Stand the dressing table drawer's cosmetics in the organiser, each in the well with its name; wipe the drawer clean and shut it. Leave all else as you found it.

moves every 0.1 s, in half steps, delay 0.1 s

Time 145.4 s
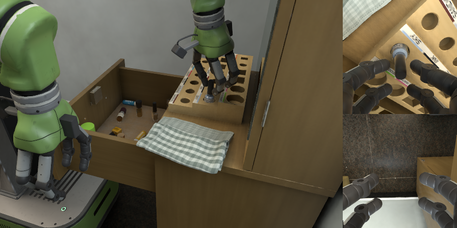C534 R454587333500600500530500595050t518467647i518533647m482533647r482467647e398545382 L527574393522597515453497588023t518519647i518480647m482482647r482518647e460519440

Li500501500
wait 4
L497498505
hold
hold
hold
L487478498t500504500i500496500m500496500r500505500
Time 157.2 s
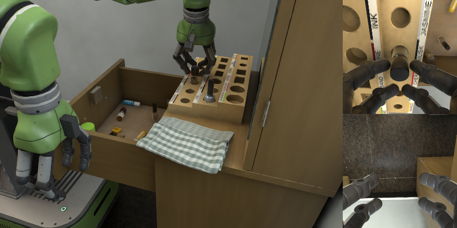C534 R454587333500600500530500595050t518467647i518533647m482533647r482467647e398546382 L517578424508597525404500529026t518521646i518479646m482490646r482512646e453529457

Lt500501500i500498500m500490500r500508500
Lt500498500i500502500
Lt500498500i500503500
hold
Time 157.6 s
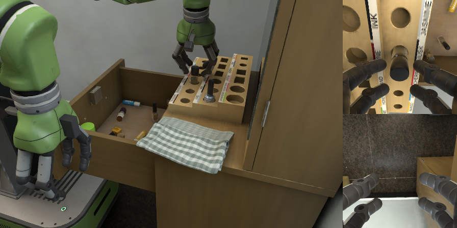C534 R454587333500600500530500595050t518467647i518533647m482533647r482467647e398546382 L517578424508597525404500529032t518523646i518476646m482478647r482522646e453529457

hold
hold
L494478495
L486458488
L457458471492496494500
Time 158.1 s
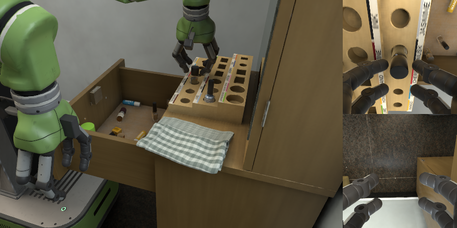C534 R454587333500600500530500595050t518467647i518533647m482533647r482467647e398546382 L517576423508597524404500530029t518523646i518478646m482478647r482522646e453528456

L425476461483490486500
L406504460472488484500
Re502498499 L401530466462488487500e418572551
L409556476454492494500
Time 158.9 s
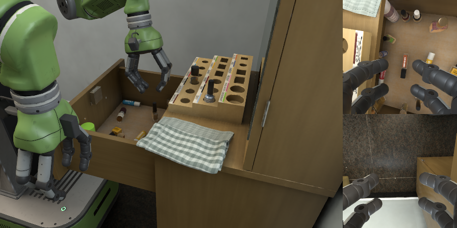C534 R454587333500600500530500595050t518467647i518533647m482533647r482467647e398546382 L486588409515595474403520515029t518523646i518478646m482478647r482523646e426548476

L439586473442502529500
L444578467451498530500
L450568468465496528500
L459552477479496519500
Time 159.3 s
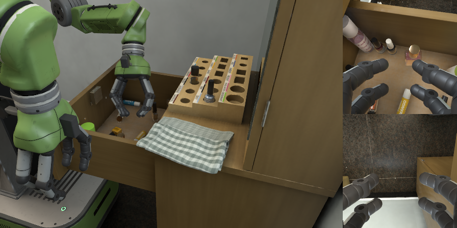C534 R454587333500600500530500595050t518467647i518533647m482533647r482467647e398546382 L473604402498581442401505511029t518523646i518478646m482478647r482523646e415557487

L472536486
L484518495
L494506500498500501500
hold
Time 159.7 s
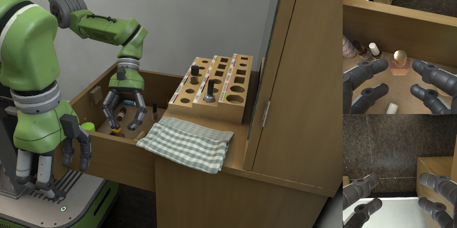C534 R454587333500600500530500595050t518467647i518533647m482533647r482467647e398546382 L468610399494577437400500509029t518523646i518478646m482478647r482523646e413559489

hold
L499508496t500499500i500501500m500501500r500499500
L499514490t500497499i500505499m500506499r500495499
L497518484t500499500i500501500m500501500r500499500
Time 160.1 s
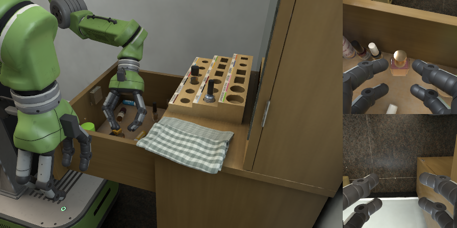C534 R454587333500600500530500595050t518467647i518533647m482533647r482467647e398546382 L468612399494577437400500509028t518522646i518478646m482478646r482522646e413559489

L497518484t500496499i500506498m500506498r500495498
L498520486499498498500t500501501i500498501m500498501r500502501
L498516488m500498501r500502501
L498510494
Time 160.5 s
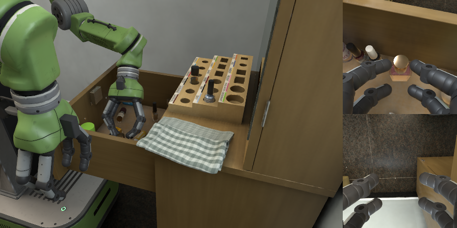C534 R454587333500600500530500595050t518467647i518533647m482533647r482467647e398546382 L468616395495577436400500508023t518520646i518481646m482481646r482520646e415560487

hold
Lm500499500
hold
Lt500497500i500503500m500504500r500497500
Lt500495500i500506500m500506500r500495500
Lt500494500
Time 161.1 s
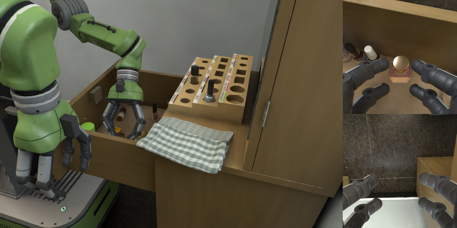C534 R454587333500600500530500595050t518467647i518533647m482533647r482467647e398546382 L468617395495577436400501508026t518521647i518479647m482479647r482521647e415560487

Lt500495500i500506500m500506500r500495500
Lt500494500i500506500m500506500r500495500
Lt500500499i500501500m500506500r500495500
Lt500500499i500501499m500506500r500495500
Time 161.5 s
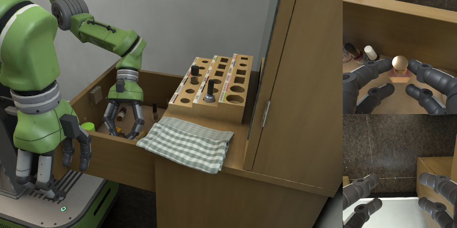C534 R454587333500600500530500595050t518467647i518533647m482533647r482467647e398546382 L468616394495577436400501508016t518516647i518484648m482486647r482515647e415560487

L498500501m500506500r500495500
Lm500506500r500495500
Lr500495500
Lr500495500
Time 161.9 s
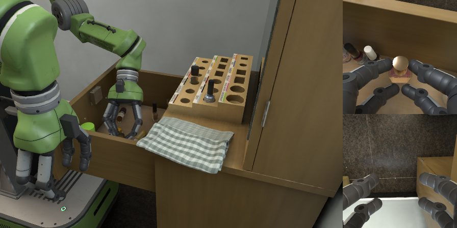C534 R454587333500600500530500595050t518467647i518533647m482533647r482467647e398546382 L468617394495577436400501508017t518517647i518484647m482493647r482509647e415560487

Lt500493498i500511496m500510495r500491496
Lt500486494i500521491m500520488r500481489
Lt500480490i500529485m500528482r500474483
Li500527486
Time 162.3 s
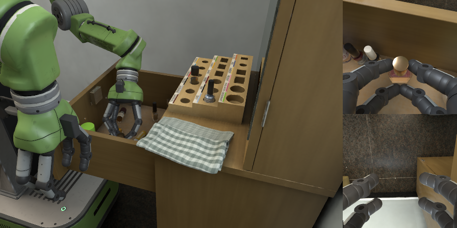C534 R454587333500600500530500595050t518467647i518533647m482533647r482467647e398546382 L468617394495577436400501508014t518516647i518486646m482495647r482506646e415560487

Lt500484493i500523489m500523487r500479488
Lt500490496i500515494m500515492r500487493
Lt500492497i500512495m500513494r500490495
Lr500489495
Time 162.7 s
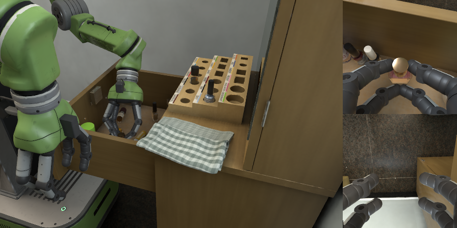C534 R454587333500600500530500595050t518467647i518533647m482533647r482467647e398546382 L468617394495577436400500508013t518515646i518486646m482496646r482506646e415560487

hold
hold
hold
hold
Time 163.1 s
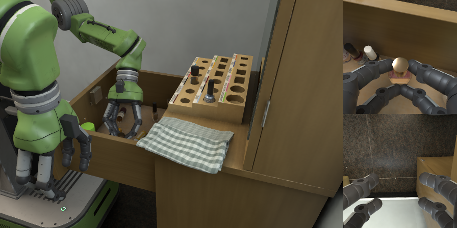C534 R454587333500600500530500595050t518467647i518533647m482533647r482467647e398546382 L468617394495577436400501508013t518515646i518486646m482496646r482507646e415560487

L503478503
L511454507502498499500
L523426512504492501500t500491497i500514495m500514493r500487494
L531410519508486504500
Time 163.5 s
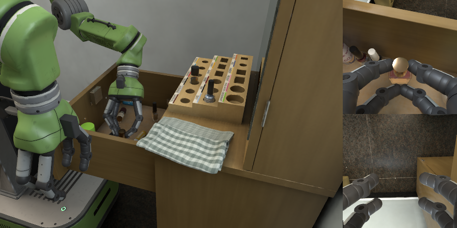C534 R454587333500600500530500595050t518467647i518533647m482533647r482467647e398546382 L469612395496577436400501508013t518515646i518486646m482496646r482507646e415559487

L538398522512476505500t500488495i500517493m500517491r500484492
L539398525516468503500t500486495i500519492m500519490r500482491
L544400526518458503500t500484493i500522490m500522488r500479489
L546402525516452503500t500483492i500525488m500524486r500477487e521470479
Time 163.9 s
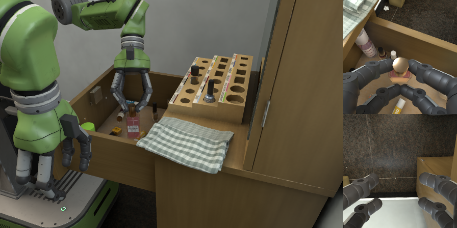C534 R454587333500600500530500595050t518467647i518533647m482533647r482467647e398546382 L477593399503582442400498492013t518515646i518486646m482496646r482507646e417554486

L551404522514448504500t500481491i500527486m500526484r500474485e527470473
L557406520511446501500t500482491e533468466
L564412516508442498500
L569418512503442497500
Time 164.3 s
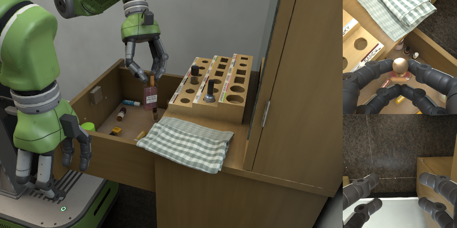C534 R454587333500600500530500595050t518467647i518533647m482533647r482467647e398545382 L488574404520587455410499457012t518514646i518486646m482497646r482507646e422548481

L576426509500442494500
L585436511497444490500
L593452510492446488500
L600466511491450486500
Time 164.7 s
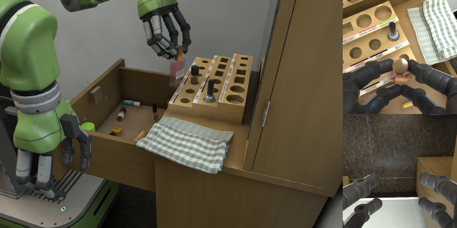C534 R454587333500600500530500595050t518467647i518533647m482533647r482467647e398545382 L504559406539586468434502425012t518514646i518486646m482497646r482507646e430541473

L602482512491458484500
L603494514491466484500
L598504517492474488500
L586510519494482489500
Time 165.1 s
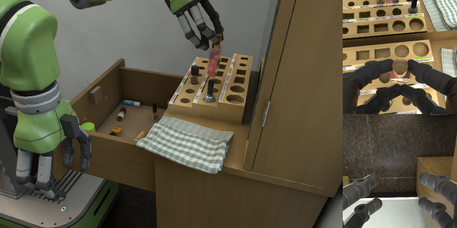C534 R454587333500600500530500595050t518467647i518533647m482533647r482467647e398545382 L526554409555580477461501408012t518514646i518486646m482497646r482507646e438538468

L565510519
L542508514498496494500
L519504509
hold
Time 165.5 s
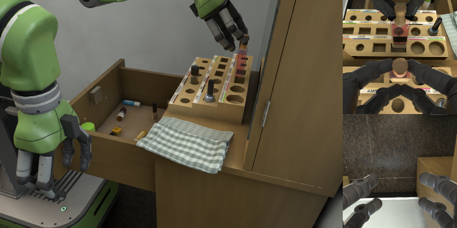C534 R454587333500600500530500595050t518467647i518533647m482533647r482467647e398545382 L541556412561577481469500405012t518514646i518486646m482497646r482507646e445536467

hold
hold
hold
hold
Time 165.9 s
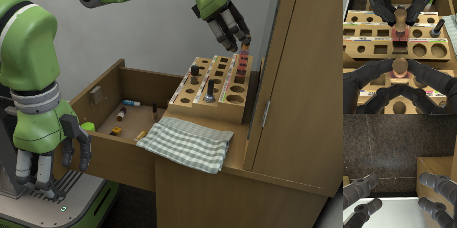C534 R454587333500600500530500595050t518467647i518533647m482533647r482467647e398545382 L542556412561577480469500405012t518514646i518486646m482497646r482507646e445537467

hold
hold
L497502503
L497506503
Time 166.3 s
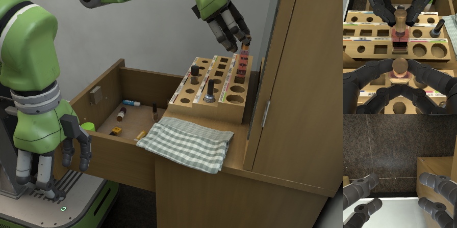C534 R454587333500600500530500595050t518467647i518533647m482533647r482467647e398545382 L542557412561577480469500405012t518514646i518486646m482497646r482507646e445537467

L497510503
L498510501
L498512501
L499510503
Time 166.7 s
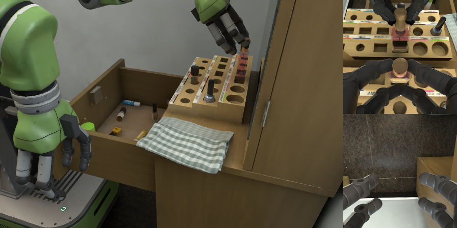C534 R454587333500600500530500595050t518467647i518533647m482533647r482467647e398545382 L541559412561576480469500405012t518514646i518486646m482497646r482507646e444538467

L499510503
L501508502
L501510502
L499510503
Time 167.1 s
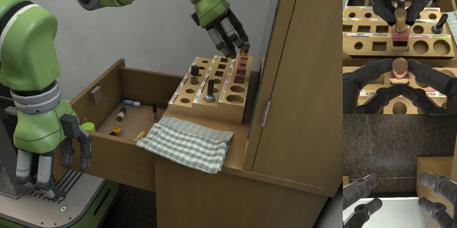C534 R454587333500600500530500595050t518467647i518533647m482533647r482467647e398545382 L542561412561577480469500405012t518514646i518486646m482497646r482507646e444539468

L499510503
hold
hold
hold
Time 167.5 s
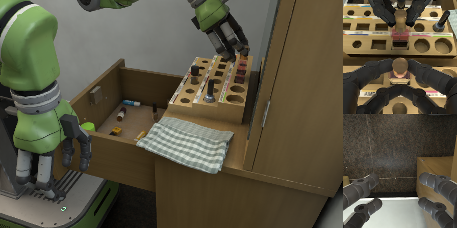C534 R454587333500600500530500595050t518467647i518533647m482533647r482467647e398545382 L542563412561577480469500405012t518514646i518486646m482497646r482507646e444539468

Lt500487495i500520492m500519490r500481491
Lt500496499i500506498m500506498r500494498
L498500501t500501500i500499500m500499500r500501500
Lt500501500i500499500r500501500
Lt500501499i500499499m500499499r500502499
Lt500502499i500499499m500498499r500502499
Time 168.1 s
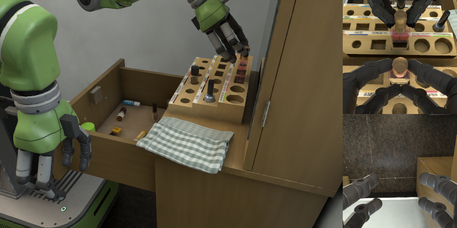C534 R454587333500600500530500595050t518467647i518533647m482533647r482467647e398545382 L542563412561576480469500405016t518516647i518484647m482495647r482509646e444539468

Lt500506500i500494500m500492500r500508500
Lt500507500i500493500m500486500r500510500
Lt500504501i500495501m500487501r500509501
L499498503t500500501i500499500
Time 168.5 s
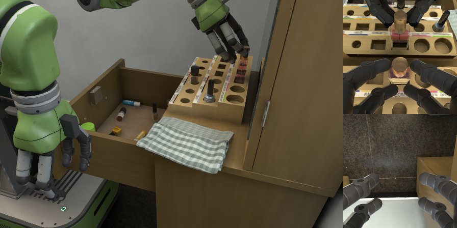C534 R454587333500600500530500595050t518467647i518533647m482533647r482467647e398545382 L542563412561576480469500405026t518521646i518479646m482488646r482515646e444539468

Lt500498500i500502500
Li500502500
Lr500501500
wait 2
L483484505
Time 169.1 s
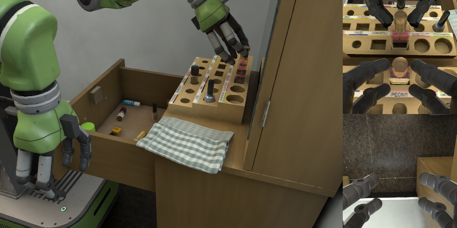C534 R454587333500600500530500595050t518467647i518533647m482533647r482467647e398545382 L542563412561576480469500405026t518521646i518479647m482480647r482520647e444539468

L463474508500502500500
L432488503501510497500
L405512492504518492500
L393528486507532487500
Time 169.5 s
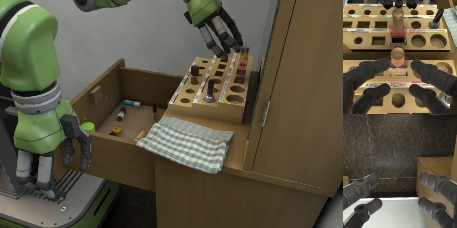C534 R454587333500600500530500595050t518467647i518533647m482533647r482467647e398545382 L535560413561576479467501406025t518521646i518479647m482480647r482520647e439541470

L393534481507542483500e419550549
L399542479506548486500
L401552479505550488500
L407558479503548495500
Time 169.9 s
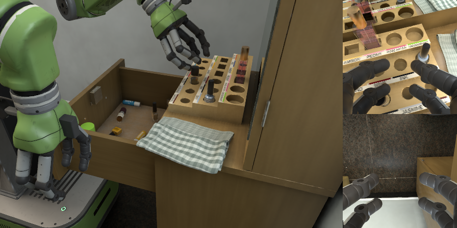C534 R454587333500600500530500595050t518467647i518533647m482533647r482467647e398546382 L513567409562571466443510418025t518521646i518479647m482480647r482521647e422550480

L412568480501546502500
L422574478498544507500
L430582476499542511500
L440588475502540512500
